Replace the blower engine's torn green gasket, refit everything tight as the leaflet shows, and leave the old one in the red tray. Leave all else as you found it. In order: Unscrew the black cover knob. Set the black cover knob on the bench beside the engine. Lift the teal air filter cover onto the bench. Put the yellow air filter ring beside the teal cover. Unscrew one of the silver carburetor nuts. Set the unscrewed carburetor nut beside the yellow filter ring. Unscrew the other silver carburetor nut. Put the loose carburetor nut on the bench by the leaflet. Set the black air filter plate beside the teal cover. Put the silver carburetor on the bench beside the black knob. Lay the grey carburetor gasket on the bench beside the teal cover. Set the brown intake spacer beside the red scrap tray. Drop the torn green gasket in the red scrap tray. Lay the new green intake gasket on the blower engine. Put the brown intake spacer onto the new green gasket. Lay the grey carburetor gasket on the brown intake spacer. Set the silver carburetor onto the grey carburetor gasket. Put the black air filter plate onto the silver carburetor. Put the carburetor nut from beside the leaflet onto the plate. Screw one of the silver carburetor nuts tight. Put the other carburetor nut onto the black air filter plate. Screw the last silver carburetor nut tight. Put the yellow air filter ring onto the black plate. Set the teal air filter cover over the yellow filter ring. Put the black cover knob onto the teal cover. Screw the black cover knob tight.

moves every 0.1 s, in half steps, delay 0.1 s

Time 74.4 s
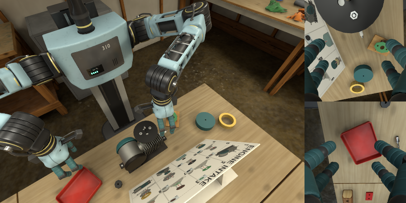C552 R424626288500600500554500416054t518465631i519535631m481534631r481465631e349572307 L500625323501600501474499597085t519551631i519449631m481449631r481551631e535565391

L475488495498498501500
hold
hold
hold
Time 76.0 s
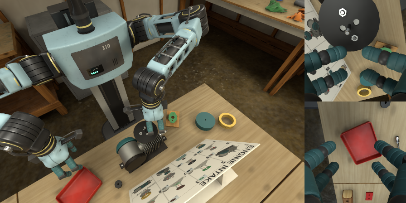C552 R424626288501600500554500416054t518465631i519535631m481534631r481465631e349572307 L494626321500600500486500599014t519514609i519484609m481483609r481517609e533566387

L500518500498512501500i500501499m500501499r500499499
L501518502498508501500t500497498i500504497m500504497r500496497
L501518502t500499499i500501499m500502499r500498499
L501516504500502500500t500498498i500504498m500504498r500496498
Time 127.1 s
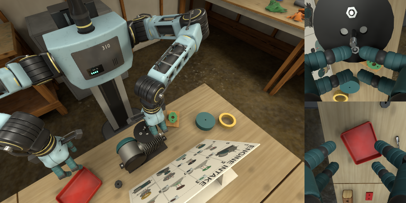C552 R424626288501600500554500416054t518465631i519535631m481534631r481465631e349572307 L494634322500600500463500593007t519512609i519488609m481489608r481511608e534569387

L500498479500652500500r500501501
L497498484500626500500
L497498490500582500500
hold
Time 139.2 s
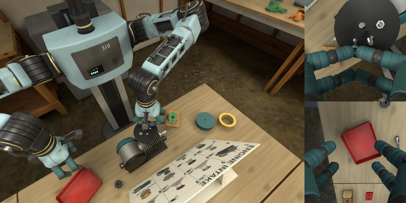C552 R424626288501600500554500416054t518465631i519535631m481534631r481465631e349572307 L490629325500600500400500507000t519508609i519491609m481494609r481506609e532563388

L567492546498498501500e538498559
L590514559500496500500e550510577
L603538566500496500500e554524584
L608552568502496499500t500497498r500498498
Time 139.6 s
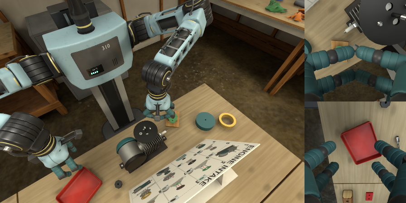C552 R423626288501600500554500416054t518465631i519535631m481534631r481465631e349572307 L501628331500600499400500505000t519508609i519491609m481494609r481506609e537562396

L608558570502496499500i500505497m500503498r500497498
L607560571502496499500i500505496r500496497
L607562573499496498500t500496497i500506496m500504497
L608562570499496498500m500505497e526542588
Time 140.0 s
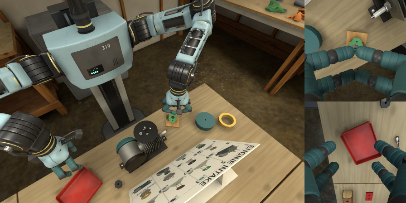C552 R424626288501600500554500416054t518465631i519535631m481534631r481465631e349572307 L519638342499600500400499503000t519508609i519491609m481494609r481506608e546569411

L608562570499496498500r500496497e518540582
L608560570502496499500e511534580
L608560570502496499500i500507495m500504497
L608560570501496497500
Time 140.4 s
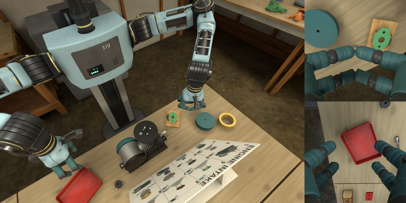C552 R424626288501600500554500416054t518465631i519535631m481534631r481465631e349572307 L537648353499600499400499501000t519508609i519491610m481494608r481506608e550575426

L608560570501494497500e501550569
L608560570e498544559
L608560570501494497500e496538552
L610560570e494530542
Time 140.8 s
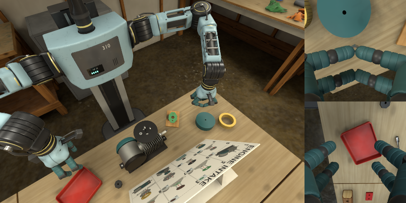C552 R424626288501600500554500416054t518465631i519535631m481534631r481465631e349572307 L555658364499600500400499498000t519508609i519491610m481494608r481506608e550583437

L605562567499496498500e495528531
L592568559499496498500
L573572546
L545570530
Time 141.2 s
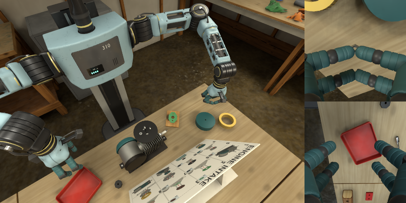C552 R424626288500600500554500416054t518465631i519535631m481534631r481465631e349572307 L572669375499600500400499496000t519508609i519491610m481494608r481506608e549588443

L523564514
L506550505
L500536500
L498520501
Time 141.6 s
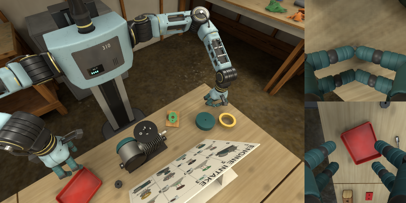C552 R424626288500600500554500416054t518465631i519535631m481534631r481465631e349572307 L576679377500600500400500495000t519508609i519491610m481494608r481506608e550590441

Lt500497498i500505496m500502498r500497498
Lt500498499i500503498m500501499r500499499
Li500504498m500502499r500498499
Lm500502499
Lt500497498i500504497r500498498
Lt500499499i500502499m500501499r500499499
L498500501t500500501i500500501m500500499r500500499
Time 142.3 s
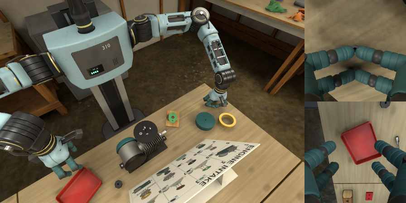C552 R424626288500600500554500416054t518465631i519535631m481534631r481465631e349572307 L576681377500600499400500495000t519508609i519491609m481493609r481507609e550591441

Lt500502500i500498500m500498500r500502500
Lt500505500i500495500m500496500r500504500
Lt500508500i500492500m500493500r500507500
Lt500506500i500493500r500507500
Lt500503500i500497500
hold
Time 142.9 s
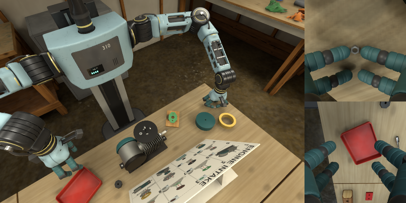C552 R424626288500600500554500416054t518465631i519535631m481534631r481465631e349572307 L576681377500600500400500495013t519515609i519485609m481488609r481512609e550591440

Lm500498501
Li500501500
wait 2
L498492501
L498480501
L492460496500502500500
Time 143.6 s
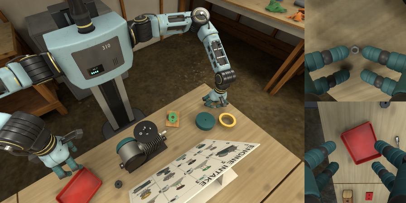C552 R424626288500600500554500416054t518465631i519535631m481534631r481465631e349572307 L576681377500600500400500495014t519515609i519485609m481485609r481515609e550591440

L482438489500506500500
L459426475500516500500
L432424459500526500500
L409430445500536500500
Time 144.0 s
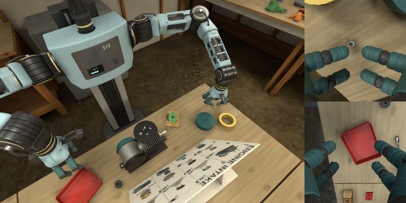C552 R424626288500600500554500416054t518465631i519535631m481534631r481465631e349572307 L574673375500600499400500499014t519515609i519485609m481485609r481515609e549589443

L398432436500540500500e506474465
L395434433503542501500e508474453
L393434433501542502500e507468443
L393436433501542502500e506472439
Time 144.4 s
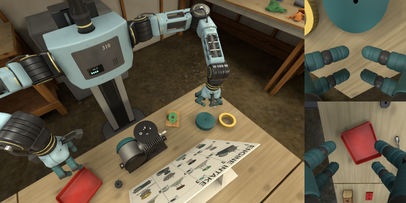C552 R424626288500600500554500416054t518465631i519535631m481534631r481465631e349572307 L558661366501600499402501519014t519515609i519485609m481485609r481515609e550586440

L393436433501542502500e504470434
L393436433500540500500e501470424
L393436433500540500500e496464422
L393436433501542502500
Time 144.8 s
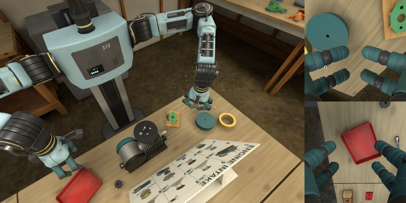C552 R424626288500600500554500416054t518465631i519535631m481534631r481465631e349571307 L541651355501600500409501542014t519515609i519485609m481485609r481515609e551581429

L395436433501542502500
L395434433501542502500
L395434433499542503500
L393436435499542503500e466464408
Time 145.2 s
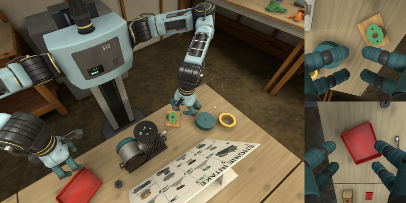C552 R424626288500600500554500416054t518465631i519535631m481534631r481465631e349572307 L524641344501600500421501562014t519515609i519485609m481485609r481515609e549575415

L393436435499542503500e460464408
L393436435498540501500e451464406
L393438433498540501500e445472406
L392444432498542501500e437476407
